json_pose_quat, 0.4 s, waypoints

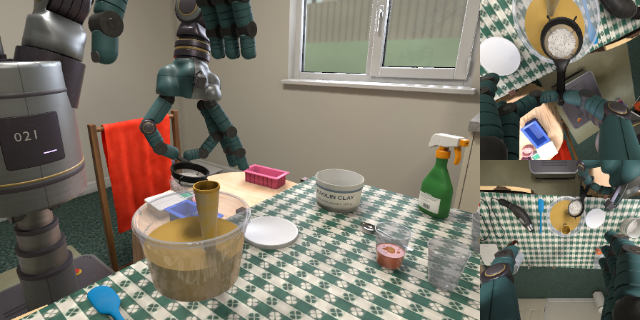R 750 63 1208, 0 0 -100, 0 100 0, 202, tips 0 -119 232, 37 116 235, 0 116 235, -37 116 235. L 562 193 952, 7 -27 -96, -47 -86 21, 9, tips 0 22 208, 37 -145 221, 0 -16 210, -37 -145 220. Camera 1170 -269 1195, -64 70 -31, 74 67 -2
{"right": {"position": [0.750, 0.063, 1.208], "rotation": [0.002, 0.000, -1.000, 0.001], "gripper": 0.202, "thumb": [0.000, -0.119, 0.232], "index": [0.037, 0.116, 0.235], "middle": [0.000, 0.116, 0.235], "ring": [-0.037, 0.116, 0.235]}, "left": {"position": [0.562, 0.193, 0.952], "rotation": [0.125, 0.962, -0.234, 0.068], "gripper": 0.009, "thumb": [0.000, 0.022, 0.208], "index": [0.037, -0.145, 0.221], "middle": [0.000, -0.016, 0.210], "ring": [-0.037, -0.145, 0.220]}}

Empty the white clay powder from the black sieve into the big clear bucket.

{"right": {"position": [0.751, 0.063, 1.208], "rotation": [0.000, 0.000, -1.000, 0.001]}, "left": {"position": [0.550, 0.109, 0.957], "rotation": [0.163, 0.985, -0.009, 0.049], "gripper": 0.000, "thumb": [0.000, 0.020, 0.207], "middle": [0.000, -0.012, 0.208], "ring": [-0.037, -0.146, 0.221]}}
